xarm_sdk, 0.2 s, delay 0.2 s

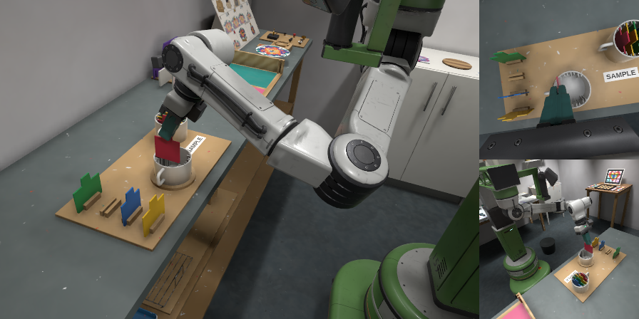R 760 220 155, 42 -2 -91, -6 -100 0, 2. Camera 448 833 579, 18 -79 -58, -96 -28 9
arm.set_servo_cartesian([760.5, 219.7, 154.7, -179.8, -24.9, -3.6])
arm.set_gripper_position(17)

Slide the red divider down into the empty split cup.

arm.set_servo_cartesian([760.7, 219.7, 145.3, -179.8, -24.9, -3.6])
arm.set_gripper_position(4)
